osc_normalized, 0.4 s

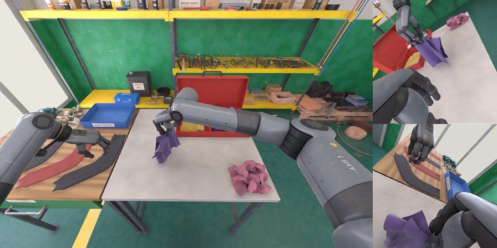R 582 104 999, 0 0 -100, 35 94 0, 1, tips 15 32 124, 24 49 124, 6 50 126, -14 43 57. L 489 375 974, 0 0 -100, -47 88 0, 34, tips 17 -21 124, 26 -72 125, 6 -72 125, -13 -40 66. Base. Head 0 42. Camera 134 0 1462, 74 0 -67, 0 -100 0

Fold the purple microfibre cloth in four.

[0.008, -0.005, 0.032, 0.000, 0.000, 0.000, 1.00, 0.000, 0.000, 0.000, 0.000, 0.000, 0.000, 0.000, 0.000, 0.000, 0.000, 0.000, 0.000, 0.015, -0.055, 0.011, -0.051, 0.000, 0.037, 0.16, 0.001, 0.019, 0.000, 0.001, -0.019, 0.000, 0.000, -0.016, 0.002, 0.000, 0.000, 0.000, 0.000, 0.000, 0.000, 0.000, 0.000]
